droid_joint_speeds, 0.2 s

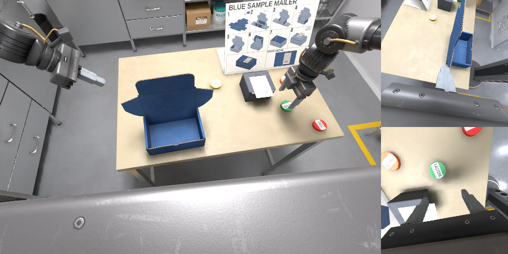R joints 84 50 -112 83 -63 -1 27, 522 -437 959, 0 1 -100, -99 -12 0, 80. L joints 89 54 -96 102 -52 20 -123, 528 236 1120, 5 -62 -79, -100 -7 0, 0. Torso joints 902. Base. Head -6 63. Camera 112 -7 1577, 45 -4 -89, -10 -100 0

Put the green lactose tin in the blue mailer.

[-0.24, -0.17, -0.28, -0.97, 0.42, 0.40, -0.50, 0.27, -0.01, -0.01, -0.01, -0.03, 0.01, 0.01, -0.02, 1.00, 0.007, 0.000, 0.000, 0.00, 0.00, 0.00]
